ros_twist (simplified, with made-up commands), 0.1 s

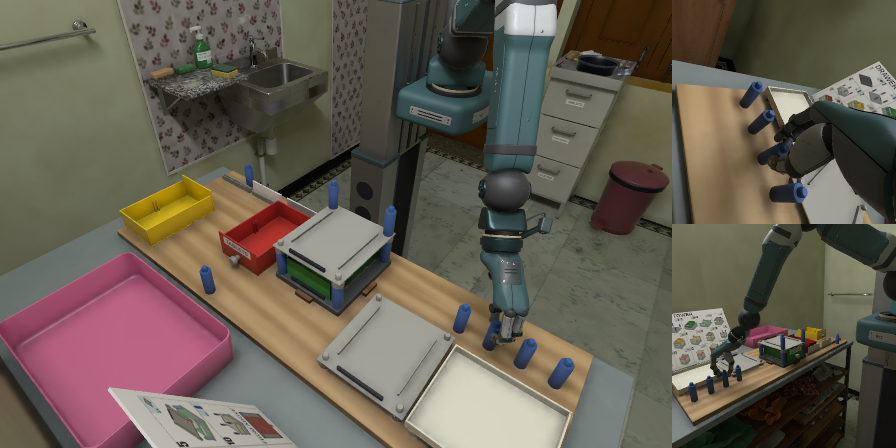R 413 -470 914, 0 0 -100, 58 -81 0, 21, tips 15 29 124, 24 66 126, 6 65 125. Base. Camera 458 -989 1486, -48 62 -63, 78 62 2

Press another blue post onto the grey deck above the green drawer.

twist: {linear: {x: 0.000, y: 0.000, z: 0.000}, angular: {x: 0.00, y: 0.00, z: 0.00}}
gripper: {position: 0.015}
thumb: {thumb_x: 0.003, thumb_y: 0.018, thumb_z: 0.010}
index: {index_x: 0.004, index_y: -0.018, index_z: 0.000}
middle: {middle_x: 0.002, middle_y: -0.036, middle_z: 0.000}
cmd_vel: {linear: {x: 0.000, y: 0.000}, angular: {z: 0.00}}
